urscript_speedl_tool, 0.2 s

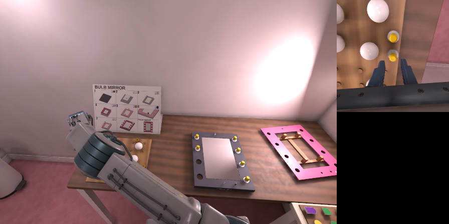R -383 704 485, 0 100 0, -99 0 -10, 31. Base. Camera 782, 0 67 75, 100 0 0

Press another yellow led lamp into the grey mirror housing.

speedl(in_tool([0.000, 0.000, 0.000, 0.00, 0.00, 0.00]), a=5)
rq_move(184)
set_base([0.000, 0.000, 0.00])
